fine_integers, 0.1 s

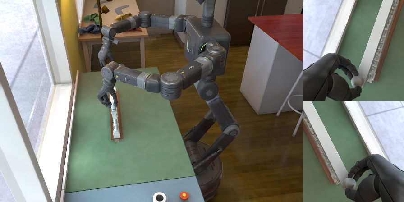R 539 -214 1031, -33 -17 -93, 82 44 -37, 22, tips 14 27 125, 24 63 125, 6 63 125, -10 42 57, -22 41 52. L 539 223 1032, -31 22 -92, -75 55 38, 22, tips 15 -29 124, 23 -66 125, 6 -65 124, -10 -43 57, -22 -41 52. Base. Camera 513 1375 1893, -12 -80 -59, -99 15 0
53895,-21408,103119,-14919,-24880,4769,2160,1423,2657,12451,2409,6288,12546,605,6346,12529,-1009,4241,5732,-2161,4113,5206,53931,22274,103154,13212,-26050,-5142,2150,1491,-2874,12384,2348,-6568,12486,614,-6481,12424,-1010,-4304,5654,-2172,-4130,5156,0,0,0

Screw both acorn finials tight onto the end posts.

53893,-21686,103011,-20047,-20068,3951,629,1615,3554,12237,2283,5982,12418,592,6035,12427,-1030,4193,5762,-2125,4109,5284,53675,22081,102939,6647,-29164,-5729,702,1455,-3530,12226,2271,-6212,12442,619,-6386,12401,-1022,-4331,5635,-2105,-4045,5222,0,-15,-2
